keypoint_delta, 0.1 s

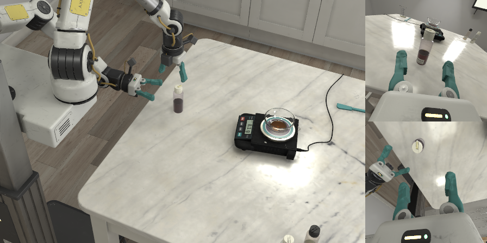R -18 1056 1329, 0 100 0, 84 0 -55, 72. L -82 1189 1403, 96 5 -29, -29 0 -96, 72. Camera 1265, 1 69 72, 100 -1 0

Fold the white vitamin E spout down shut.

R495497496500500499500500499 L489493504500500498501500498
